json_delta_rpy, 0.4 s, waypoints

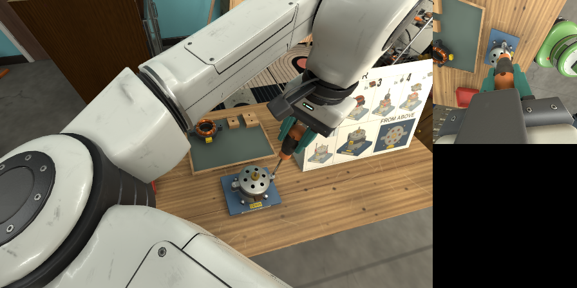R 698 -17 268, 0 1 -100, -86 -50 0, 31. Base. Head -12 56. Camera 512 181 577, 55 -11 -83, -20 -98 0

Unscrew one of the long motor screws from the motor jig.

{"arm": {"position": {"x": 2.3, "y": -0.4, "z": 1.2}, "rotation": {"roll": 0.0, "pitch": 0.2, "yaw": -54.0}, "grip": 0.00}, "head": {"pan": 0.1, "tilt": 0.0}}
